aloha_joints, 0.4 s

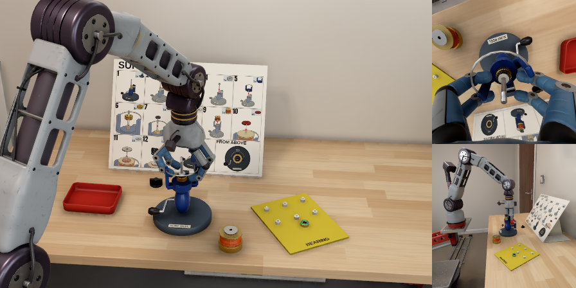R joints 29 27 103 0 51 -104, 782 -260 116, 0 0 -100, 26 97 0, 36, tips 19 -25 130, 18 27 131, -18 25 131, -18 -24 131. Torso joints 334. Camera -517 -414 952, 87 5 -50, 7 -100 1
[0.503, 0.466, 1.793, 0.006, 0.882, -1.820, 0.29, 0.019, -0.025, 0.130, 0.018, 0.027, 0.131, -0.018, 0.025, 0.131, -0.018, -0.024, 0.131, 0.334]

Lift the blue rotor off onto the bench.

[0.503, 0.457, 1.787, 0.006, 0.897, -1.820, 0.33, 0.019, -0.027, 0.130, 0.018, 0.028, 0.130, -0.018, 0.027, 0.131, -0.018, -0.027, 0.131, 0.334]
